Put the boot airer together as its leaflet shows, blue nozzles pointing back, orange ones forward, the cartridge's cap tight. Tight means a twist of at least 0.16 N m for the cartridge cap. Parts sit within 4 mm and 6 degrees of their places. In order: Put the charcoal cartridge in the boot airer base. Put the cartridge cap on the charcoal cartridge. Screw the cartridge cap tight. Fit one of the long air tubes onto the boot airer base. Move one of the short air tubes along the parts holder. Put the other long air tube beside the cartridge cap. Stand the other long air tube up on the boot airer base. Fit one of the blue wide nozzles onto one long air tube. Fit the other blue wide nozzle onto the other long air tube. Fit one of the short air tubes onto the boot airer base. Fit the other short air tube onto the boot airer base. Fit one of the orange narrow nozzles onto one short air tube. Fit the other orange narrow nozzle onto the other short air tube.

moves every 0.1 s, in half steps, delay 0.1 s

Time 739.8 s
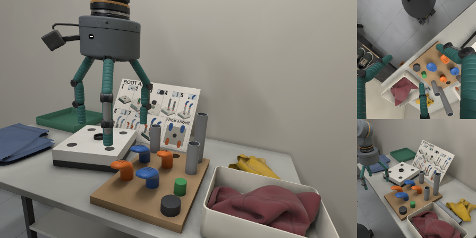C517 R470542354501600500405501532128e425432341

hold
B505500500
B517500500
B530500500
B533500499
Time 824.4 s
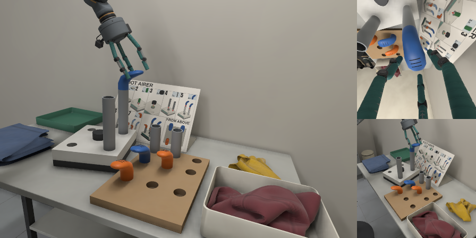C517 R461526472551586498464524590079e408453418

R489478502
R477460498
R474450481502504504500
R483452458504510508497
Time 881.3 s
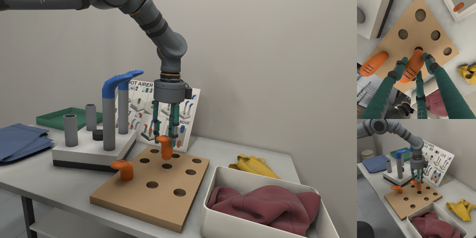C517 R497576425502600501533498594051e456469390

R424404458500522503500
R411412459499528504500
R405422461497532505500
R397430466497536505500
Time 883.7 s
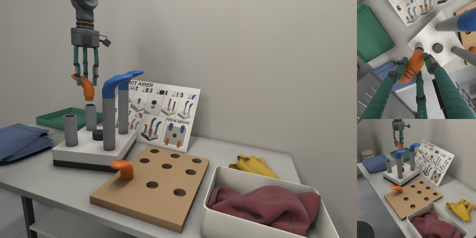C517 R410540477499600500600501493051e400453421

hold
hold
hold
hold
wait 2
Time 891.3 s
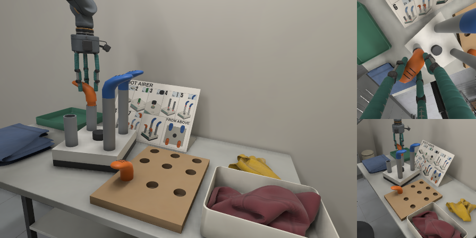C517 R412547476502600499600498495051e400454422

R500514500
hold
hold
hold
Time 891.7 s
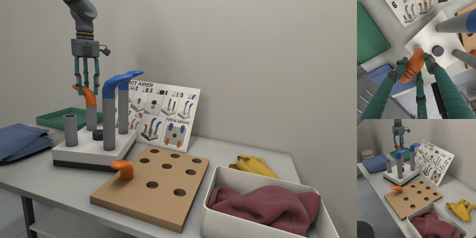C517 R412550476502600500600498495051e401455422

hold
hold
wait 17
R500500500498500499515
hold
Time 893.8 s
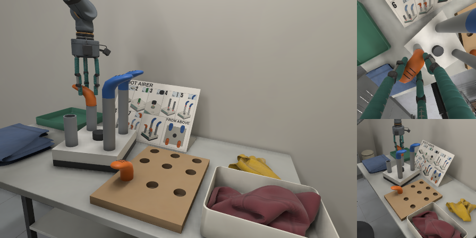C517 R412550476502600499600498495051e401455422

hold
hold
hold
R499484502
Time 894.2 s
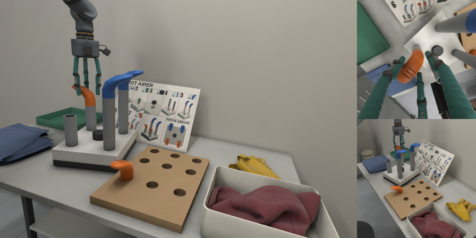C517 R412550476502600499600498495066e400456423

R499460502
R498442489500498500500
R498436469500496500500
R501448437500486500500
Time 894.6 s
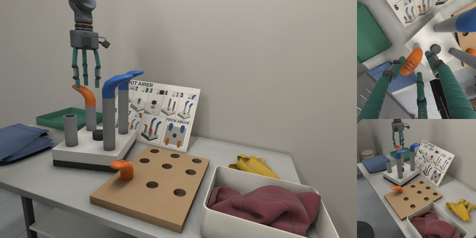C517 R411541474502600499600498496066e400452420

R507468404500474500500e516436416
R512492383499464502500
R521508375498460503500
R527522377497456500500
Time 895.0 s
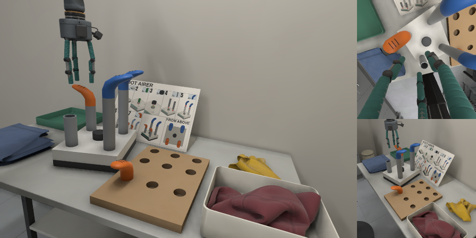C517 R413535453502600501598498517066e402438403

R532532380497454500500
R538538385496454502500
R547540389496454502500
R557544396497452500500
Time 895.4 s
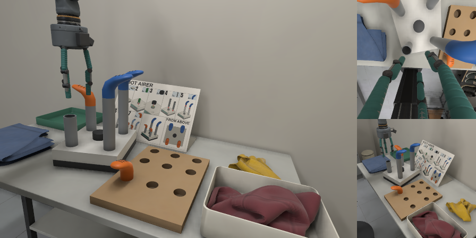C517 R420543427502600501586498550066e408431385

R564550400497452500500
R571554411499452502500
R579556421499452502500
R591558435498454499500
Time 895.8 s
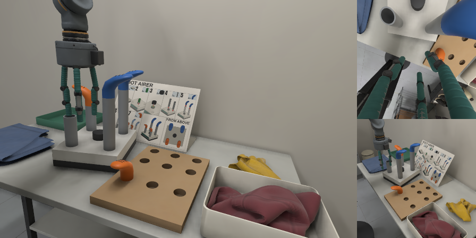C517 R435554406502600501562498578066e418431376

R598560452498458499500
R600562478500464500500
R601562506500474500500
R585552526501484498500
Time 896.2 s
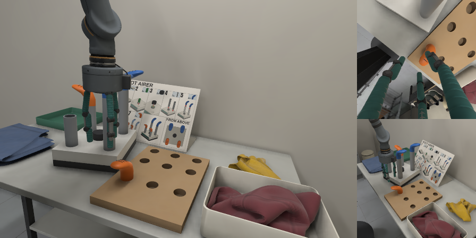C517 R456568397501600500537499593066e435440376

R556536535
R528518530
R510506514
hold
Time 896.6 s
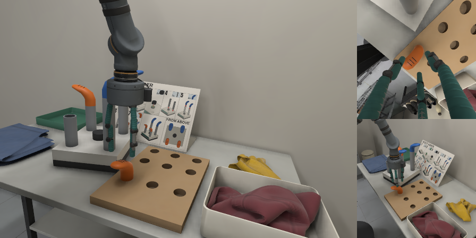C517 R467575403501600500532499595066e445450381

hold
hold
hold
hold
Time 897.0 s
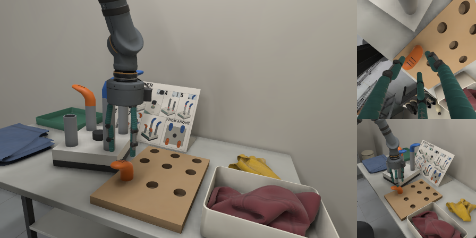C517 R467575403502600501532499595066e445450381

R499498502
hold
hold
R499504502
R499522502
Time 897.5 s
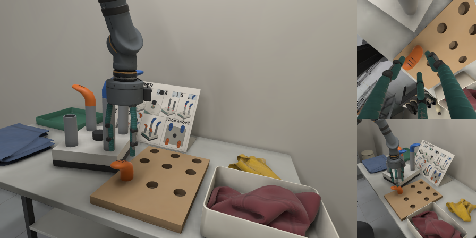C517 R466574403502600501532499595066e445450381

R500540503
R500552503
R499554502e513542512
R500542500e511536508
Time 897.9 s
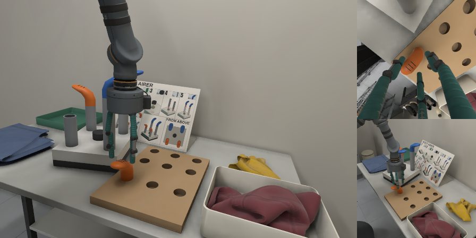C517 R466582404502600500532499595066e448456384

R500526497502500501475
R500512500
hold
R500500500
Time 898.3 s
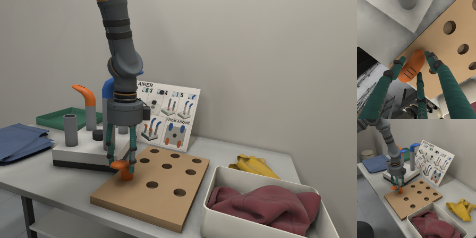C517 R466589404501600501533499595060e450461386

hold
hold
hold
hold
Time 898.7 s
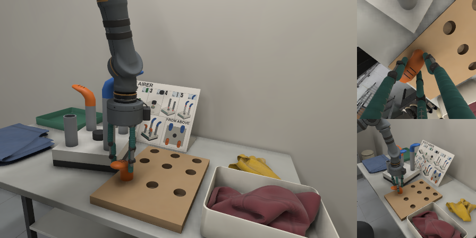C517 R466589404501600501533499595051e450461386

hold
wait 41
R500496500
R500474500
R497452498
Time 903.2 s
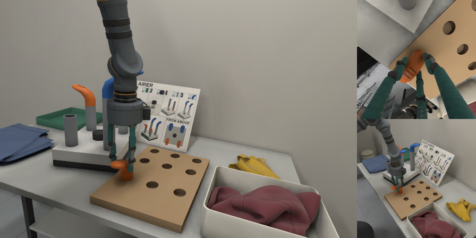C517 R466588404501600501533499595050e450461386

R481452482500508500500
R462462463500520500500
R436460452500540500500
R414450451499560502500
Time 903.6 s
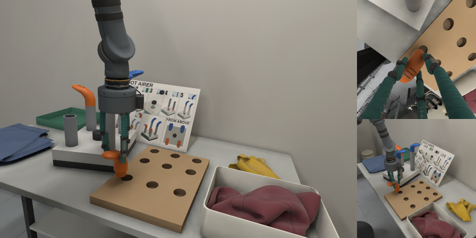C517 R460578399502600502543497590050e445452381

R404438469498570503500
R405432496498574503500e420440475
R411428525498574503500e416448477
R416426548498570503500e421456483
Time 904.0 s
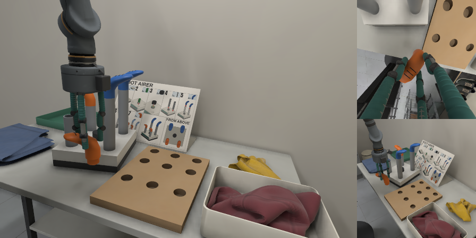C517 R440564394502600502583497556050e430437375

R421428569498562503500
R430432585498556503500
R437440595500548503500
R441446600500540503500
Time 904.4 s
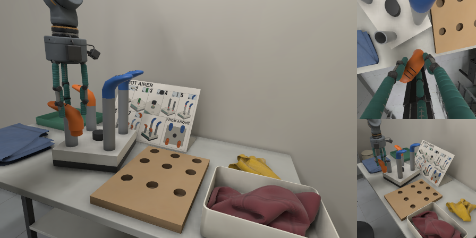C517 R424549410501600500599499513050e414430373

R440456605499530502500
R441466603499520502500
R449484582500510500500
R460498555503504500500
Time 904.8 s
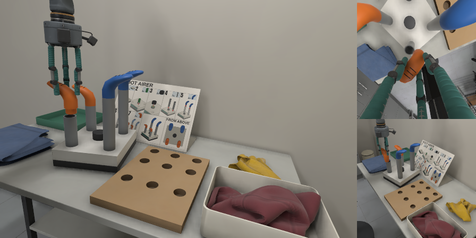C517 R412540431500600499600500493050e406430384

R479502527
R494500508
hold
hold
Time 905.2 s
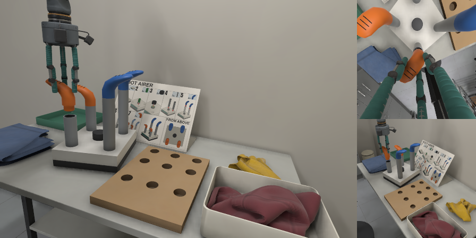C517 R408540436500600501600500492050e403432389

R499500502
hold
hold
hold
hold
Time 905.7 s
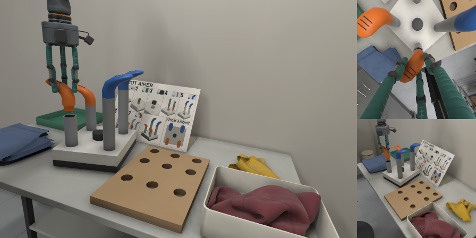C517 R408540436500600501600500492050e403432389

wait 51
R500510500
R501520498498502499500
R501524498
R500522500
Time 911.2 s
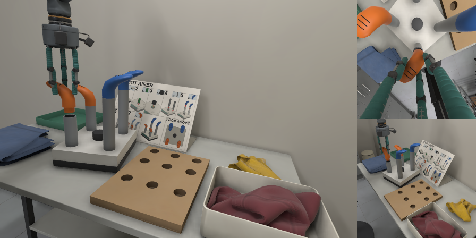C517 R408542436500600500600500492050e403432391

R498522499
R500522500
R500524500
R500522500
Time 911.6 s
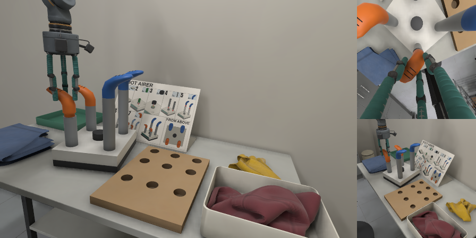C517 R408548436500600500600500491050e403434393

R500512500
hold
R501502498
hold
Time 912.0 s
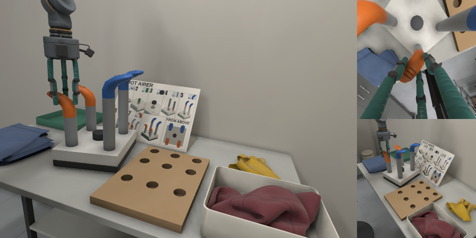C517 R408550436500600500600500492050e403435395

hold
hold
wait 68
R500502500500500500516
hold
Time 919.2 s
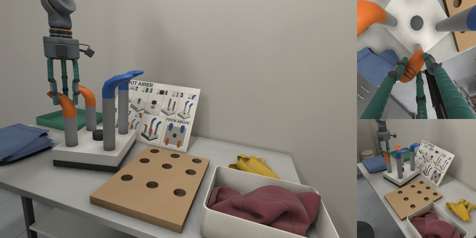C517 R408550436500600500600500492050e403435395

hold
hold
hold
hold
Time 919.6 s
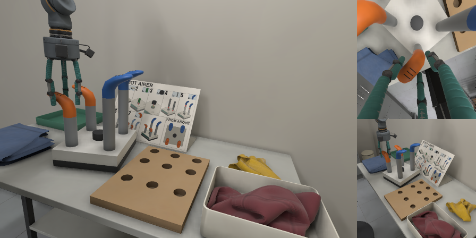C517 R408551436500600500600500492067e403435395

R500490500
R500466500
R499444494
R495430477
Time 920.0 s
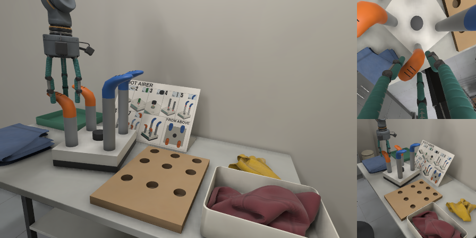C517 R408547436500600500600500491066e403434393

R484428450
R473440417
R468458404497500500534
R470474415
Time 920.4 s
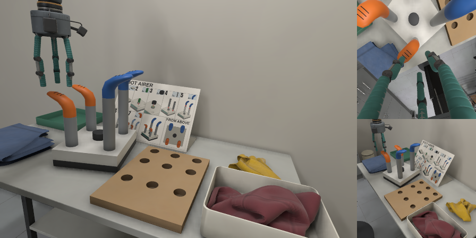C517 R406534429500600501600500491066e401426376

R480486442
R490496473
hold
hold
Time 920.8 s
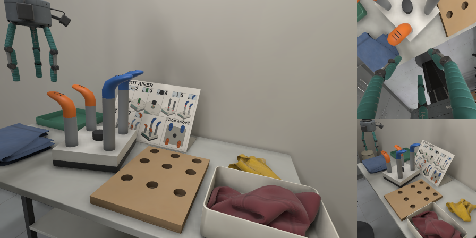C517 R400529413501600501600500491090e399424363

hold
hold
hold
hold
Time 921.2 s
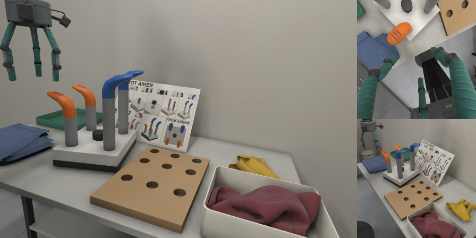C517 R400529413500600500600500491100e399424363

hold
hold
R501500498
hold
R501500498
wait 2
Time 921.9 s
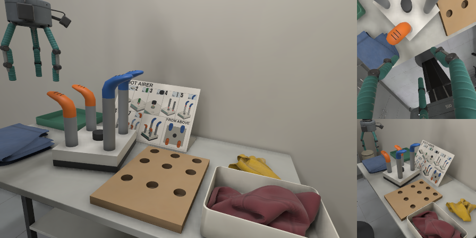C517 R400529412500600500600500491101e399424363

hold
hold
hold
hold
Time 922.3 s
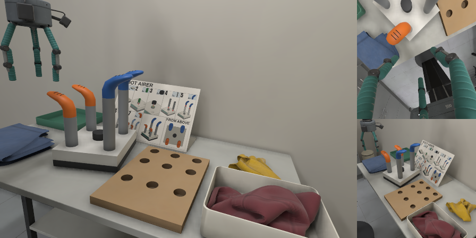C517 R400529412500600500600500491100e399424363

hold
hold
hold
hold
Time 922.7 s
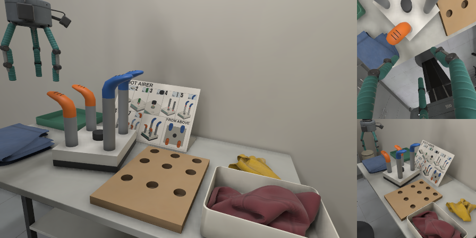C517 R400529412500600500600500491100e399424363

done
